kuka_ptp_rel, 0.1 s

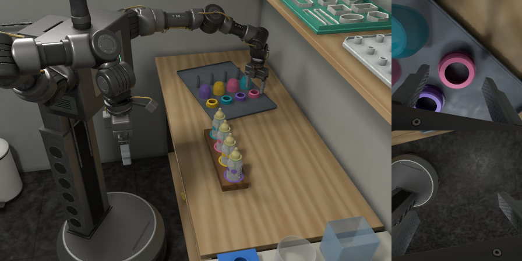R joints 155 48 -135 126 -74 37 -55, 394 -361 1180, 0 1 -100, 53 -85 0, 110. L joints 87 46 -126 41 -61 26 -17, 556 618 847, 0 0 -100, 94 -34 0, 74. Torso joints 761. Base. Camera 854 -1061 1855, -27 75 -61, 94 35 1

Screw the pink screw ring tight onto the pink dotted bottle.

L: PTP_REL {A1 -0.83, A2 -0.31, A3 0.08, A4 -0.64, A5 0.59, A6 0.20, A7 0.07}
